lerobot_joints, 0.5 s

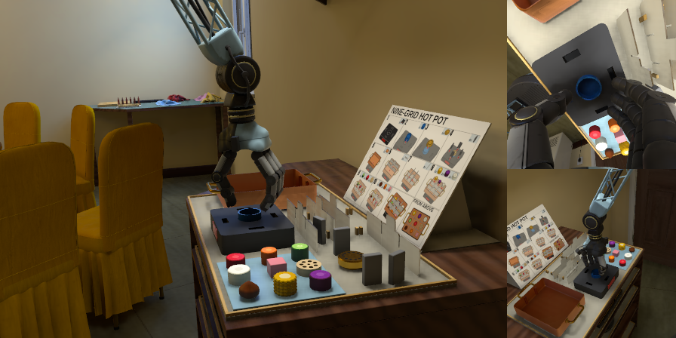R joints -5 43 -6 109 6 26 38, 700 -6 104, 4 -3 -100, 73 -68 5, 69, tips 0 -46 176, 30 44 178, 0 46 178, -30 43 178. Torso joints 586. Camera 254 -1009 424, 40 89 -23, 90 -42 -4
{"j1.pos": -4.9, "j2.pos": 42.8, "j3.pos": -6.1, "j4.pos": 108.8, "j5.pos": 5.9, "j6.pos": 26.4, "j7.pos": 38.0, "grip.pos": 45, "thumb_x.pos": 0.0, "thumb_y.pos": -46.3, "thumb_z.pos": 175.7, "index_x.pos": 30.3, "index_y.pos": 43.6, "index_z.pos": 178.0, "middle_x.pos": 0.0, "middle_y.pos": 46.2, "middle_z.pos": 178.2, "ring_x.pos": -30.3, "ring_y.pos": 43.3, "ring_z.pos": 178.1, "t1.pos": 585.5}

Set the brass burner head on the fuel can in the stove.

{"j1.pos": 4.8, "j2.pos": 45.0, "j3.pos": -5.5, "j4.pos": 100.2, "j5.pos": 5.3, "j6.pos": 33.3, "j7.pos": 30.0, "grip.pos": 63, "thumb_x.pos": 0.0, "thumb_y.pos": -59.9, "thumb_z.pos": 175.8, "index_x.pos": 30.3, "index_y.pos": 58.1, "index_z.pos": 178.1, "middle_x.pos": 0.0, "middle_y.pos": 59.6, "middle_z.pos": 178.3, "ring_x.pos": -30.3, "ring_y.pos": 58.0, "ring_z.pos": 178.2, "t1.pos": 585.5}
